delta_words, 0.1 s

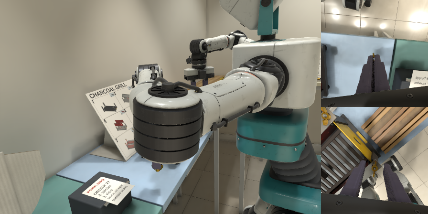R 163 288 978, 0 100 0, 97 0 23, 41. L -37 339 559, 0 100 0, -22 0 -98, 2. Base. Camera 1279, -2 29 96, 100 8 0

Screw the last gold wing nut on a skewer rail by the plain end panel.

R right 0 L right 12 up 19 away 22 ccw 8 close 2 B500500500
